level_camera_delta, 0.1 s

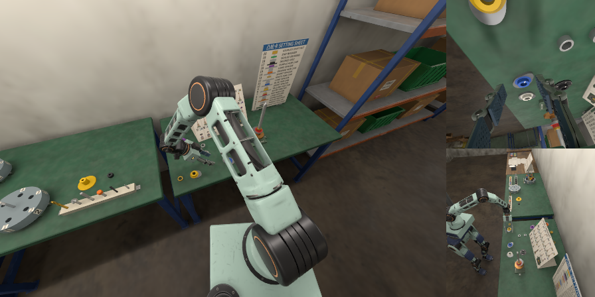R -79 702 489, 56 79 25, -41 0 91, 56. Base. Camera 804, 0 78 63, 100 0 0

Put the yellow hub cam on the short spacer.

R450505481499517503500
